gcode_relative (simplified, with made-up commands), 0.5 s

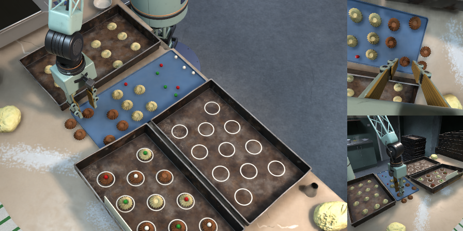R -13 -786 921, 0 0 -100, -47 -88 0, 53. Base. Camera 534 -1454 2111, -16 52 -84, 95 31 1

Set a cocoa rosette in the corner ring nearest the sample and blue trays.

G91 G1 X2.0 Y1.5 Z-16.9
